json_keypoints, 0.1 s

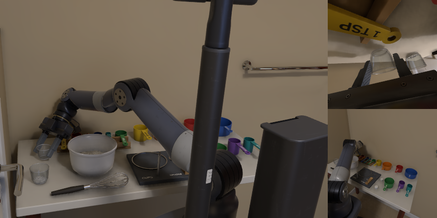R 610 326 873, -38 61 -70, -85 -52 0, 50. Base. Camera -577 593 1491, 79 -51 -35, -52 -85 7
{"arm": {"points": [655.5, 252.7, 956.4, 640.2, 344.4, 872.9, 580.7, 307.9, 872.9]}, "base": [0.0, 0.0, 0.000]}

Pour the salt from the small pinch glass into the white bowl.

{"arm": {"points": [655.3, 253.0, 950.0, 635.5, 341.7, 866.2, 585.2, 310.8, 866.2]}}
